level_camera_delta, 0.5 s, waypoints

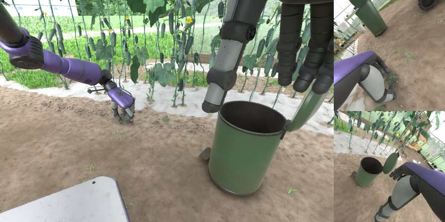R 157 107 267, 0 100 0, 88 0 48, 168, tips 26 -19 216, 37 182 218, 7 183 219, -22 184 213, -49 181 180. L -307 679 1011, 1 100 -1, -88 1 47, 31, tips 27 -42 201, 27 -123 204, 11 -76 130, -17 -70 116, -37 -68 104. Camera 688, 0 51 86, 100 0 0

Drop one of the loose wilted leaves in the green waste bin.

R500500500t500500500i500500500m500500500r500500500l500500500 L501509498500500501491t502495494i501510494m500500500r500500500l500499500
